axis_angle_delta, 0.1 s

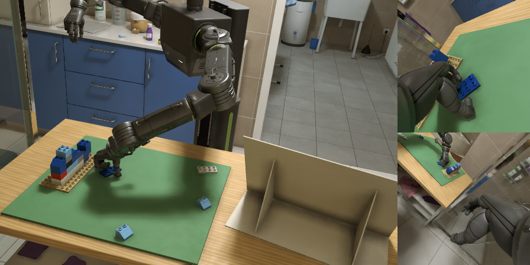R 438 -242 267, 0 0 -100, 61 79 0, 53, tips 13 6 104, 20 72 106, 6 72 105, -8 34 55, -18 33 50. L 512 341 6, 0 0 -100, -31 95 0, 27, tips 13 -12 91, 13 -66 91, 5 -37 62, -8 -34 56, -18 -33 50. Base. Camera 863 1365 742, -48 -74 -47, -86 50 9

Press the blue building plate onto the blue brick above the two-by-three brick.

right position: 0.1 0.0 0.0; rotation: 0.57 0.82 -0.04 0.1; gripper: 5.3; thumb: 0.0 0.0 0.0; index: 0.0 0.0 0.0; middle: 0.0 0.1 0.0; ring: 0.0 0.0 0.0; little: 0.0 0.0 0.0
left position: 0.0 0.0 -0.1; rotation: 0.85 0.53 0.00 0.1; gripper: 2.5; thumb: 0.1 -0.3 0.0; index: 0.0 0.2 0.1; middle: -0.1 0.0 0.0; ring: 0.0 0.1 0.0; little: 0.0 0.0 0.0
base: 0.0 0.0 0.0
